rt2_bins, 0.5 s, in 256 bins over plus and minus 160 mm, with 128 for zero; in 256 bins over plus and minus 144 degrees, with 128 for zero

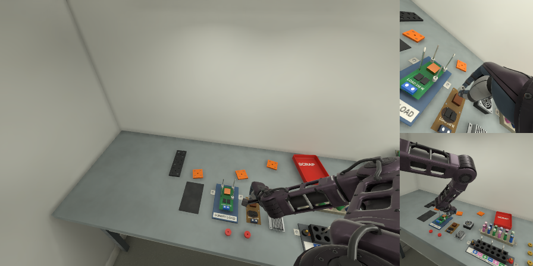R 365 -375 96, 11 4 -99, 83 -55 7, 0, tips 13 30 105, 13 49 105, 6 37 57, -8 34 51, -18 34 46. Base. Camera 127 -38 758, 69 -30 -66, -41 -91 0

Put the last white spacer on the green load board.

0 179 183 153 128 128 152 255 128 129 128 128 127 128 128 128 127 128 128 127 128 128 127 128 128 128
